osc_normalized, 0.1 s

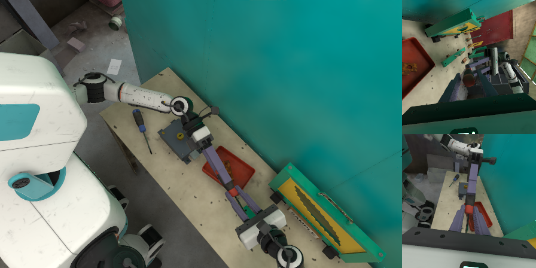R 400 -288 173, 26 81 -52, 96 -25 9, 25. L 412 -237 184, -22 -93 -29, -16 -26 95, 51. Base. Camera 158 -332 1049, 33 26 -91, 69 -72 4

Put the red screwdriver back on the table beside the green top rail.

[0.000, 0.000, 0.000, 0.000, 0.000, 0.000, 1.00, -0.001, 0.006, 0.000, 0.000, 0.000, 0.000, 0.21, 0.000, 0.000, 0.000]
